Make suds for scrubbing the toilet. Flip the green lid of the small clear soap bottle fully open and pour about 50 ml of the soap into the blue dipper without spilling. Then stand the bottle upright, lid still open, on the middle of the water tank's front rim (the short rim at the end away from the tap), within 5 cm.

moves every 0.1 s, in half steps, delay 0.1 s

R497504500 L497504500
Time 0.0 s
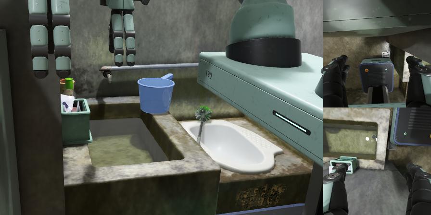C519 R473543496500600500528500404152t500408677i515590678m485590678e523405512 L456527396500600500472500596152t500592677i515409678m485409678e529413386

R497506506499504499500t500504500i500497500m500497500 L504504504
R493510515493512496500t500507500i500493500m500493500 L513504510503500500500
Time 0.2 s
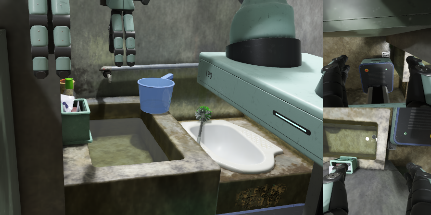C519 R473543496500600500528500404152t500408677i515590678m485590678e523405512 L456527396500600500472500596152t500592677i515409678m485409678e529413386

R488516531487522493500t500510500i500490500m500490500 L526506522506502500500
R483524549480534488500t500510500i500490500m500490500 L543508533508502500500
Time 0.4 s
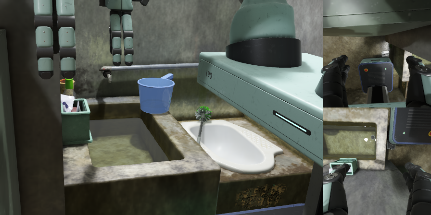C519 R472544498502600497522496403148t500414677i515584679m485584679e522406513 L458527398500600501472498596152t500592677i515409678m485409678e530412386

R478532566475546485500t500509500i500490500m500490500 L556512549511502500500
R473538579469556482500t500507499i500490499m500490499 L562518565513504502500
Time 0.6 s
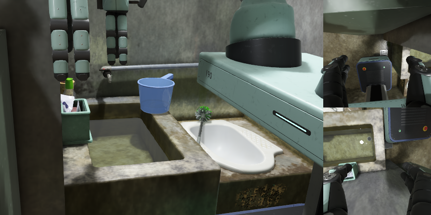C519 R471547504505599488508488401135t500421677i515578679m485578679e520408516 L464528402499600505473495596152t500592677i515409678m485409678e533410385

R471540586465562481500t500506499i500490499m500490499 L558524578516506502500
R471542589465564481500t500506500i500490500m500490500 L548528584518506502500
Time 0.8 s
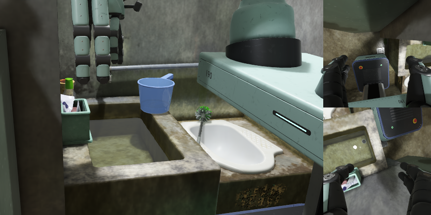C519 R468550512508597475485477404123t500425677i515571678m485571678e515413521 L470530409499600510475490596152t500592677i515409678m485409678e536408385

R471544586465562481500t500507500i500490500m500490500 L535532591520506500500
R470546584465562481500t500508500i500489500m500489500 L524536594520504500500
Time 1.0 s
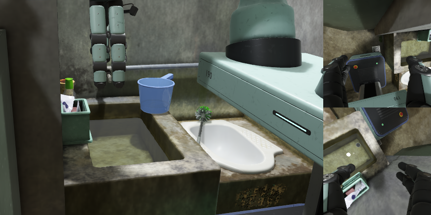C519 R465554521508592461461467414114t500429677i515565678m485565678e511420529 L475532419498599517477483596152t500592677i515409678m485409678e538407385

R470546584465562481500t500508500i500488500m500488500 L517538595521504502500
R470546584466562482500t500508500i500488500m500488500 L509538596521506502500
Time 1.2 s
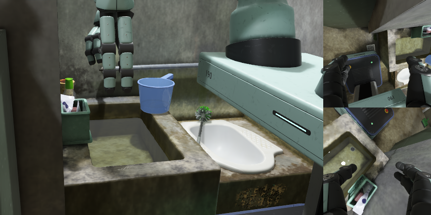C519 R462559530504585448441460430102t500434677i515558678m485558678e508429537 L478536429498597523479477595152t500592677i515409678m485409678e536408386

R470548581466562482500t500508500i500488500m500488500 L504540596521506502500
R469550580465562481500t500509500i500495500m500495500 L500540598521506502500
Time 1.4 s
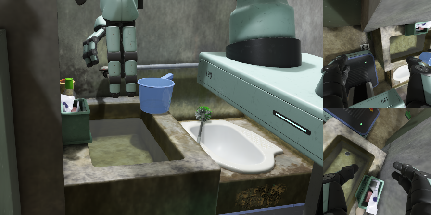C519 R459563539496578438424457451090t500439677i515551678m485551678e506440545 L479540440498595530481470593152t500592677i515409678m485409678e533410387

R467550579465564481500t500509500i500495500m500495500 L494540597521506502500
R467550579465564481500t500509500 L490542596521504502500
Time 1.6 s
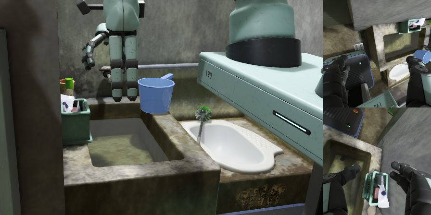C519 R455568547486570430413458475080t500444677i515547678m485547678e505451552 L479544451498593537483463591152t500592677i515409678m485409678e528414389

R466550577465562481500t500504500i500497500m500497500 L487542596521504502500
R465552576465562481500t500505500 L484542596521504502500
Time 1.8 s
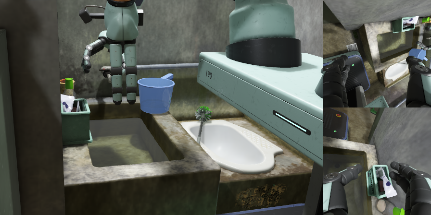C519 R452572555474562426407463502073t500450677i515545678m485545678e506463558 L479548461498590543485457589152t500592677i515409678m485409678e523419390

R463552574466564480500t500505500 L481542596520504503500
R465552573466564480500t500503500i500498500m500497500 L478544596520506503500
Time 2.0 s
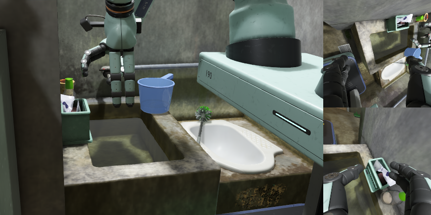C519 R447577564462554425408472527070t500451677i515544678m485544678e507475562 L477552471499587550486451586152t500592677i515409678m485409678e517425392

R463552571465564481500t500508499i500493499m500493499 L478544596521506502500
R459552570465564481500t500501500i500499500m500499500 L476544593521504502500
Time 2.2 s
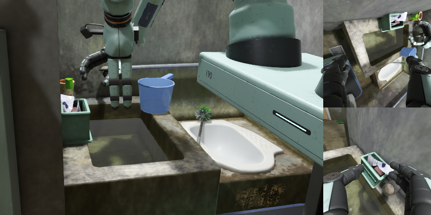C519 R444582572449548429415484550067t500454677i515543678m485543678e509485565 L476556482499584555489445583152t500592677i515409678m485409678e511432394

R461548563468558481500m500502500 L477538586520504503500
R466544555471552484500 L480534575517504503500
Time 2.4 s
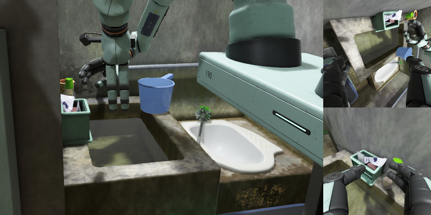C519 R439587579437543436428497569062t500457676i515541678m485541678e511494566 L474561492500580561491440579152t500592677i515409678m485409678e505441396

R472534540478540488500t500499500i500502500 L482526556513502502500
R480524528486528491500 L487520538510500502500
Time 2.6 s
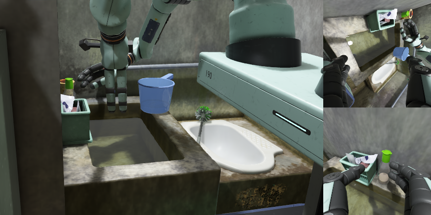C519 R436591585429541443441509580065t500455677i515542678m485543678e512501566 L472564499500576565492436576152t500592677i515409678m485409678e502448397

R487514515494516494500 L490512521
R494508506
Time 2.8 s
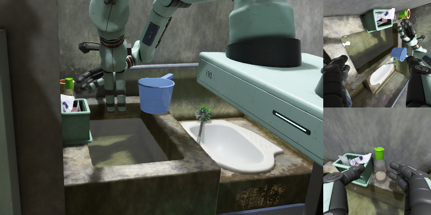C519 R434592588425540447448514584066t500455677i515543678m485543678e512504566 L471565502500575567493434574152t500592677i515409678m485409678e500453398

R497506500500502500500
hold
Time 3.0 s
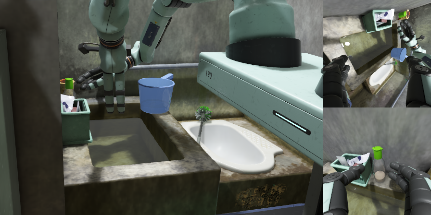C519 R434593588425540448449514585066t500455677i515543678m485543678e512504566 L471565503499574567493433574152t500592677i515409678m485409678e499454398

hold
hold
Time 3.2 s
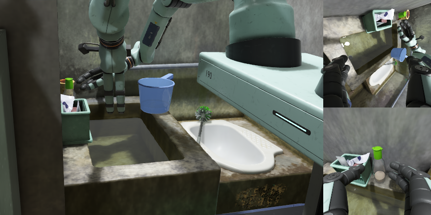C519 R434593588424540448449514585066t500455677i515543678m485543678e512504566 L471565503499574567493433574152t500592677i515409678m485409678e499454398

hold
R497504500 L497506500
hold
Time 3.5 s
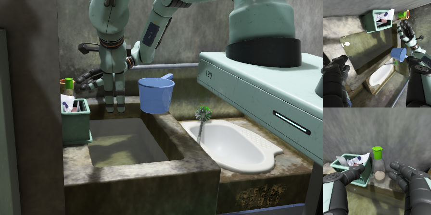C519 R434593588424540448449514585066t500455677i515543678m485543678e512504566 L471565503499574567493433574152t500592677i515409678m485409678e499454398

hold
R499504499
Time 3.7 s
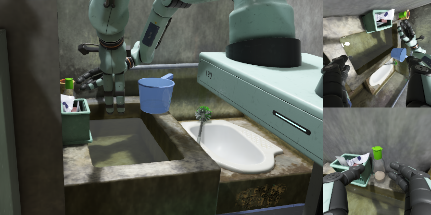C519 R434593588424540448449514585066t500455677i515543678m485543678e512504566 L471565503499574567493433574152t500592677i515409678m485409678e499455398

L499502501
R497506500
R490508504
R483514502500496500500
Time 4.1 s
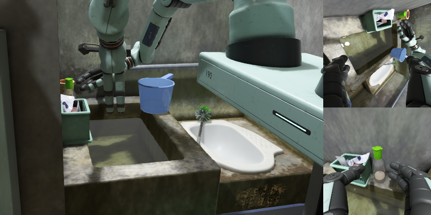C519 R434593588424540448449514585066t500455677i515543678m485543678e512504566 L471565503499574567493433574152t500592677i515409678m485409678e499455398

R473520498
R466526491500496500500
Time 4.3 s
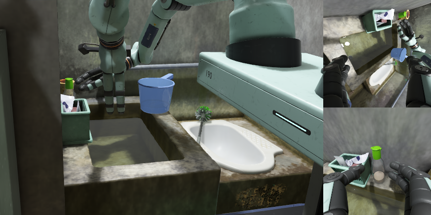C519 R432594588425540447448514584066t500455677i515543678m485543678e512508565 L471565503499574567493433574152t500592677i515409678m485409678e499454398

R462524484
R462524478
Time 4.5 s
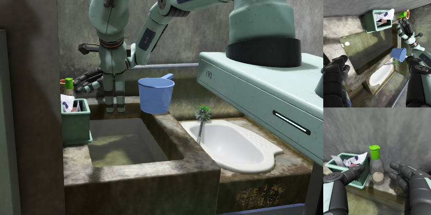C519 R429596588426540446447514584066t500455677i515543678m485543678e510513564 L471565503499574567493433574152t500592677i515409678m485409678e499454398

R465520478
R468520478
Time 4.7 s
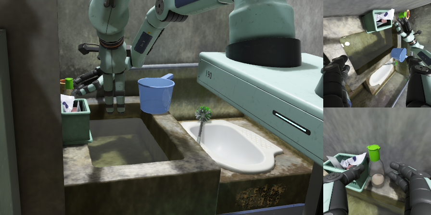C519 R425598585426540446447514583066t500455677i515543678m485543678e508516562 L471565503499574567493433574152t500592677i515409678m485409678e499454398

R476516484
R486510491
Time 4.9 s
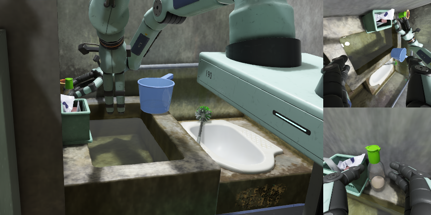C519 R421600583426540446447514583066t500455677i515543678m485543678e507518560 L471565503499574567493433574152t500592677i515409678m485409678e499454398

R492506497
hold
